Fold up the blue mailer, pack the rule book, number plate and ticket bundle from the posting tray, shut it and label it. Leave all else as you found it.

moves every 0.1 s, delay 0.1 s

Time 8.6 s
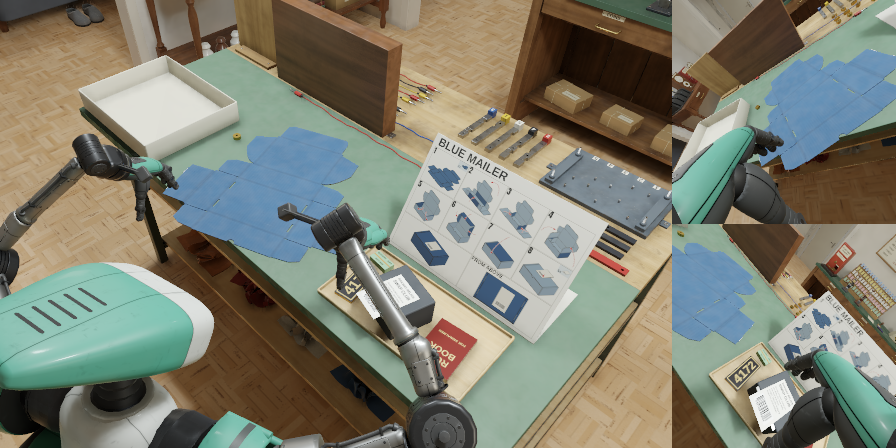C545 R508703421500600500543500590096t515488623i521606624m504606625r487607622l472604602e537697336 L399715476501600500457500410096t515512623i521394624m504394625r488393622l472396602e323715427

hold
R500498499 L500498499
R499494499e499497500 L500494499e501497500
R499488499e498493500 L499488499e502493499
R499483498501500500500e497487499 L499483498501500500500e502488497
R499480498e496482497 L499480498e502483496
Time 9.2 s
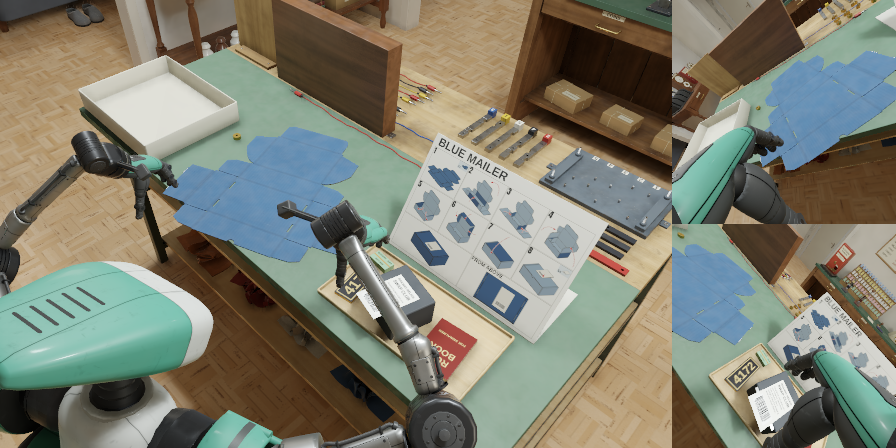C545 R508701421500600500543500590096t515488623i521606624m504606625r487607622l472604602e537695336 L399712476501600500457500410096t515512623i521394624m504394625r488393622l472396602e324714427

R499477498e496479497 L500477499e502480496
R500474499500500499500e495477499 L500474500e504479497
R500474500e495476498 L500474500500500500500e504478497
R500477500e495477497 L500476500e502479496
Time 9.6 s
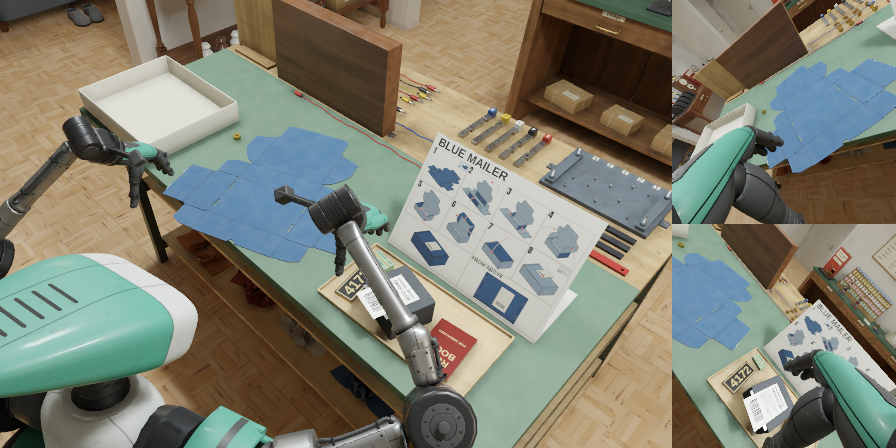C545 R508691420500600501543499590096t515488623i521606624m504606625r487607622l472604602e535687335 L399703476501600501457501410096t515512623i521394624m504394625r488393622l472396602e325706426

R500480500e496479496 L499479499e501480495
R500480500e496479496 L500479499e501480495
R500478500e496477496 L500478500e501479495
R500480500e496478496 L500480500e501479495
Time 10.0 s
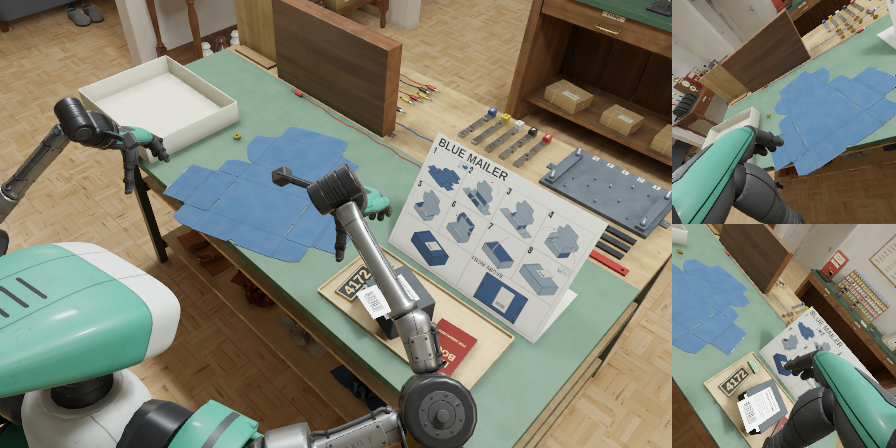C545 R508682420501600501543499590096t515488623i521606624m504606625r487607622l472604602e533678334 L399693475501600501457501410096t515512623i521394624m504394625r488393622l472396602e326697425

R500479500e496478496 L500479500e501479495
R499478500e496477496 L500478500e502478495
R500477500e496476496 L500477500e502477496
R500478500e496477496 L500478500e502478496
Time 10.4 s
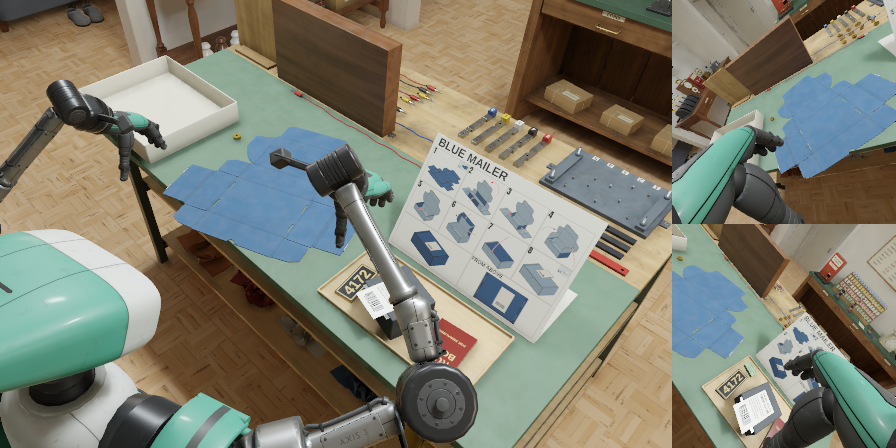C545 R507673420501600501543499590096t515488623i521606624m504606625r487607622l472604602e531668333 L399684476501600501457501410096t515512623i521394624m504394625r488393622l472396602e327688423

R500480500e496478496 L500480500e501479496
R500480500e497479497 L500480500e501480496
R500480500e497480497 L500480500e502480496
R500479500e497478497 L500478500e502479496
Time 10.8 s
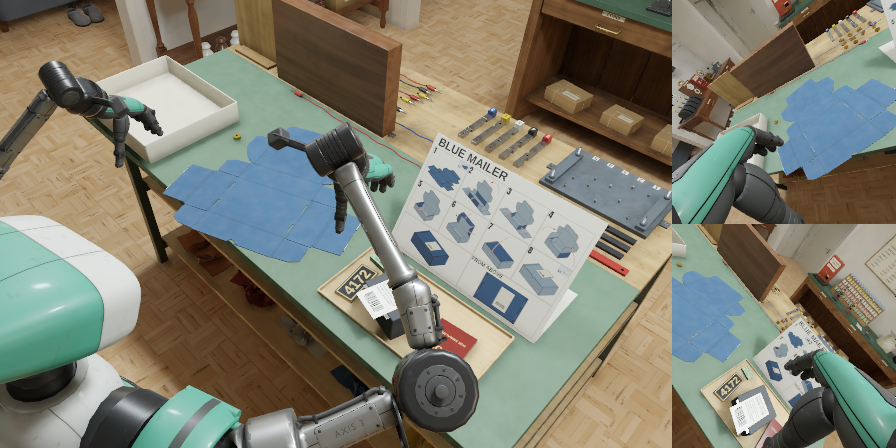C545 R508664420501600501543499590096t515488623i521606624m504606625r487607622l472604602e529659332 L399676476501600501457501410096t515512623i521394624m504394625r488393622l472396602e328679421

R500477500e496476497 L500477500e502477496
R500477500e496476497 L500477500e502477496
R500476500e496476498 L500477501e502477497
R500479500e497478498 L501479501e502478497
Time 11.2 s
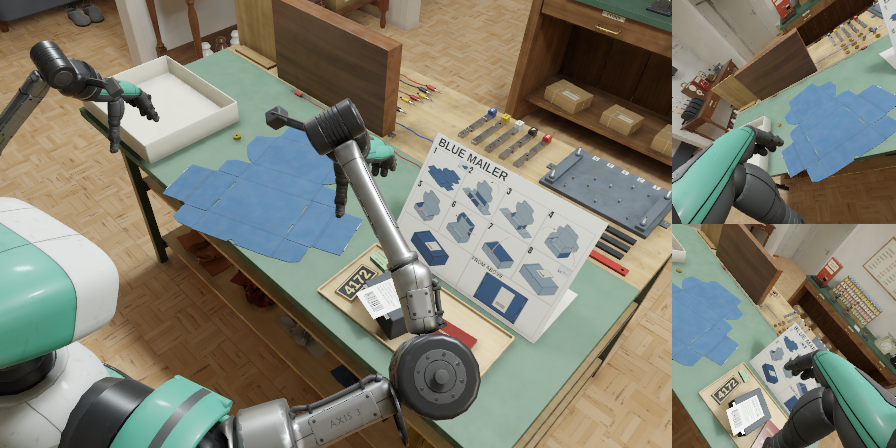C545 R508655421501600501543499590096t515488623i521606624m504606625r487607622l472604602e528649331 L399667476501600501457501410096t515512623i521394624m504394625r488393622l472396602e329670420

R500479501e497478498 L501479500e502479498
R501482501e498480498 L500481500e502482498
R501482500e498482499 L499482500e502483498
R500481500e498481499 L500481500e502482498
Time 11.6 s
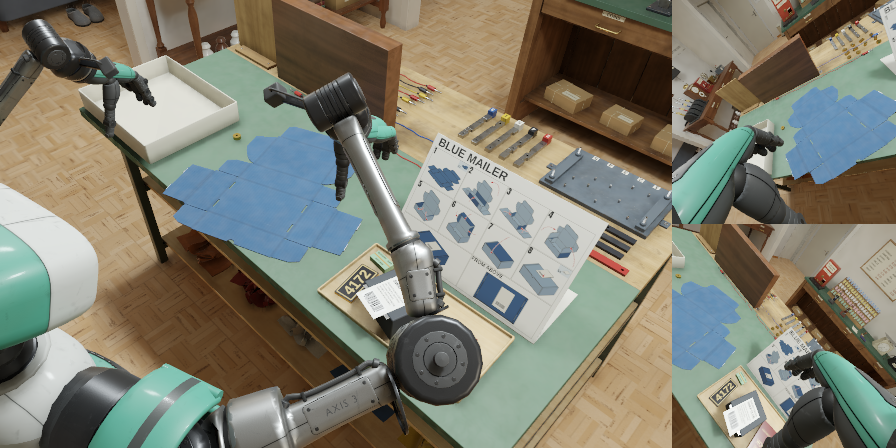C545 R508647421501600501543499590096t515488623i521606624m504606625r487607622l472604602e527640330 L399658476501600501457501410096t515512623i521394624m504394625r488393622l472396602e330661419

R499480500500500500500e498479499 L501480500500500500500e503481498
R500480500e498478499 L500480500e503480498
R501478500e498477499 L500479501e502479498
R500480500e498479499 L500480501e502481498
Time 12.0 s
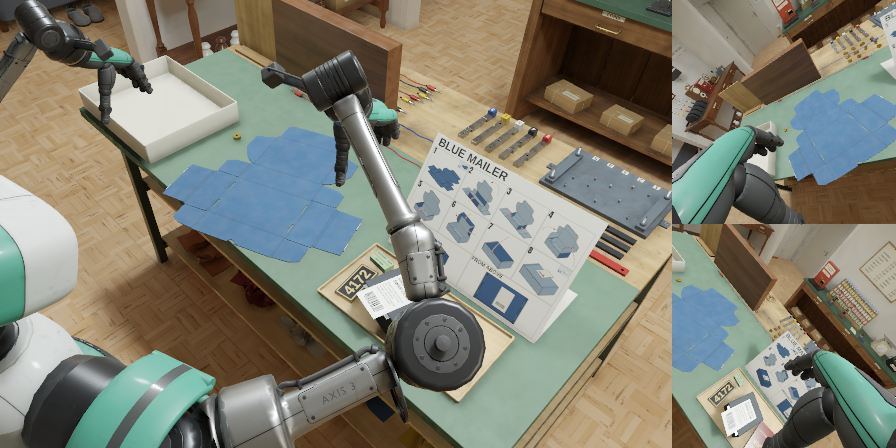C545 R508639421501600501543499590096t515488623i521606624m504606625r487607622l472604602e526632330 L399650476501600500457501410096t515512623i521394624m504394625r488393622l472396602e331654418

R500485500e499482499 L500484500e502484498
R500489501e500485499 L500488500e501488498
R500493500 L501493500
R500498500
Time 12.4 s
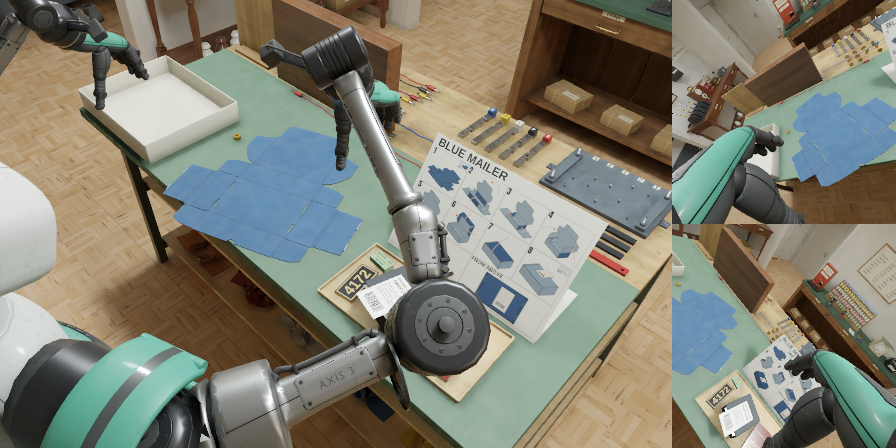C545 R508632421500600501543499590096t515488623i521606624m504606625r487607622l472604602e525624329 L399643476501600500457501410096t515512623i521394624m504394625r488393622l472396602e331647417

hold
hold
hold
hold
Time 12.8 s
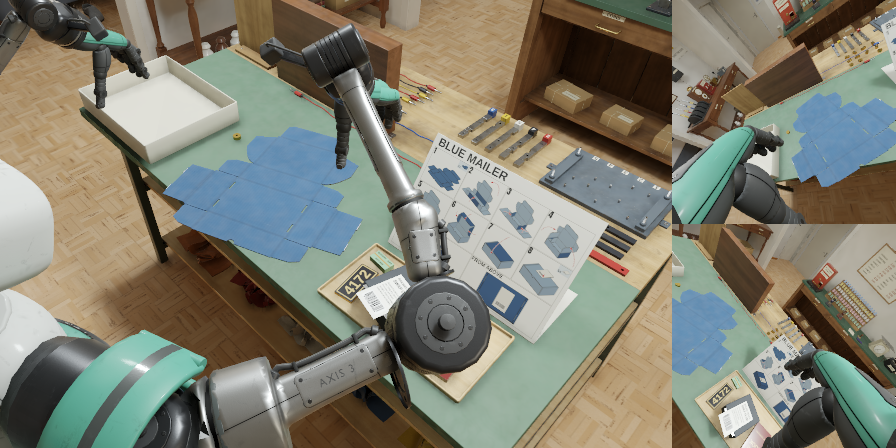C545 R508632421500600501543499590096t515488623i521606624m504606625r487607622l472604602e525624329 L399643476501600500457501410096t515512623i521394624m504394625r488393622l472396602e332647417

L499499499
B503504498
B507510495
B512517491
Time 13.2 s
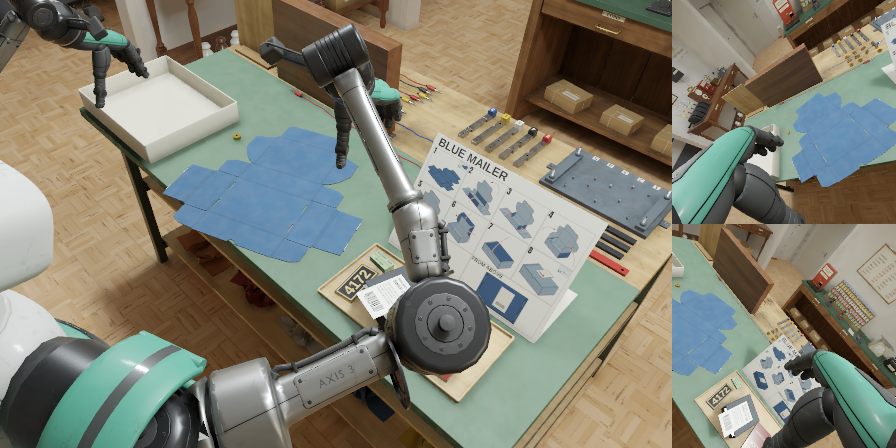C545 R508631421500600501543499590096t515488623i521606624m504606625r487607622l472604602e525624330 L399642476501600501456501410096t515512623i521394624m504394625r488393622l472396602e331647418

R498500505499500500500 L498502505499500500500 B517524489
B522531485
L498501504 B527536482
B531541479
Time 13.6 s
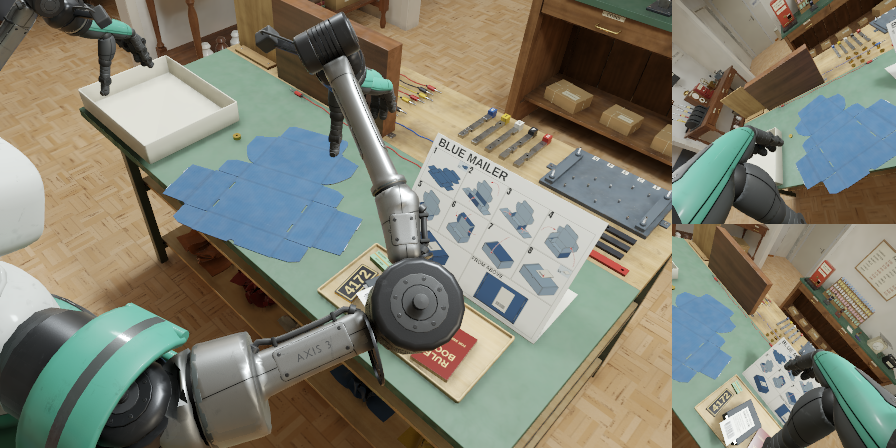C545 R505631429500600501547499588096t515488623i521606624m504606625r487607622l472604602e520624336 L399643489501600500453500412096t515512623i521394624m504394625r488393622l472396602e329647430

B534546477
B537550475
B540554474
B542556472
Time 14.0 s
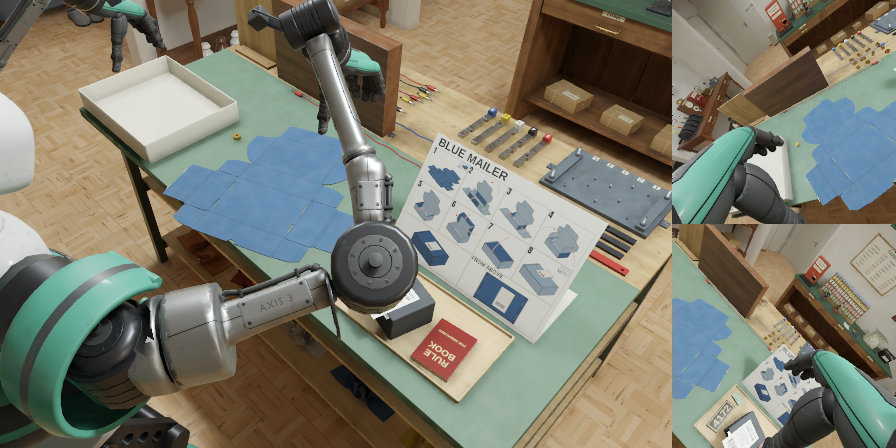C545 R501631444500600501552499585096t515488623i521606624m504606625r487607622l472604602e510624349 L399643510501600500447500415096t515512623i521394624m504394625r488393622l472396602e326647455

B542558471
B543558471
B544559471
B543557471
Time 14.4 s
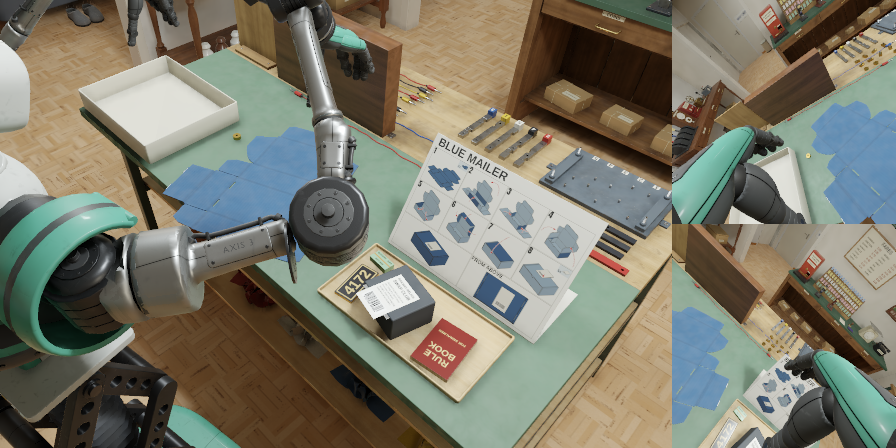C545 R497631462500600500559499581096t515488623i521606624m504606625r487607622l472604602e498624366 L400643537501600500441500420096t515512623i521394624m504394625r488393622l472396602e323647487

B541556472
B539553474
R500499498 B537550475
B534546477
